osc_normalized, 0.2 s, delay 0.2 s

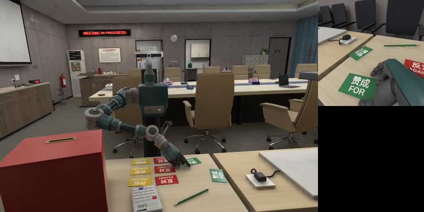R 487 155 13, -16 64 -75, 97 25 1, 42, tips 17 7 124, 15 85 125, 6 43 74, -10 40 66, -22 39 59. Camera 1323 -25 511, -97 6 -23, 7 100 -3

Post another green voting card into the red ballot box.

[0.000, 0.001, 0.000, 0.000, 0.000, 0.000, 0.57, -0.004, 0.021, 0.001, -0.002, -0.010, 0.001, 0.000, 0.000, 0.000, 0.000, 0.000, 0.000, 0.000, 0.000, 0.000]
